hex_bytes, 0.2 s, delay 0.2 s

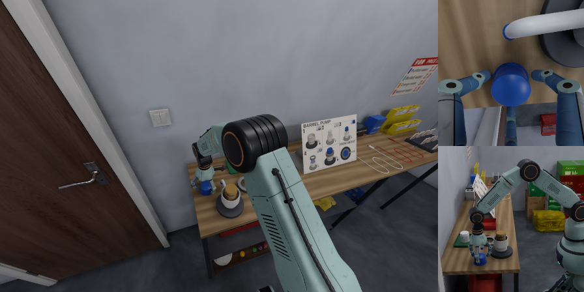R -67 642 473, 0 100 -1, -32 -1 -95, 78, tips 0 -47 146, 41 23 146, -41 24 146. Base. Camera 677, 0 62 78, 100 0 0

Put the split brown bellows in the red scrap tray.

802800647800800800736800800800800800800800800800800800800
